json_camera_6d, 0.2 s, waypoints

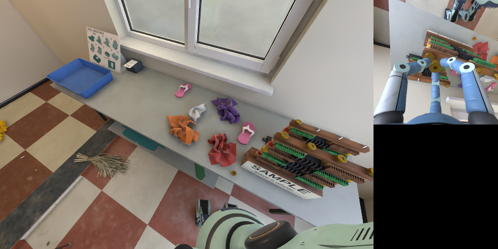R 589 122 367, -6 56 83, -76 -56 32, 23, tips 0 -20 146, 16 9 146, -17 9 146. Base. Camera 774, 0 -55 -84
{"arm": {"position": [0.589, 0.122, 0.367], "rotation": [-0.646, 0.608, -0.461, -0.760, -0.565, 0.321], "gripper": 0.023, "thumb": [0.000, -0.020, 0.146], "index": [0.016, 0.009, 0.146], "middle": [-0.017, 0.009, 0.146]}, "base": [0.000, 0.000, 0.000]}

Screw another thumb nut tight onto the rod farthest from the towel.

{"arm": {"position": [0.633, 0.100, 0.389], "rotation": [-0.473, 0.706, -0.527, -0.878, -0.430, 0.211], "gripper": 0.008, "thumb": [0.000, -0.013, 0.143], "index": [0.007, 0.004, 0.141], "middle": [-0.007, 0.004, 0.141]}, "base": [0.000, 0.000, 0.000]}
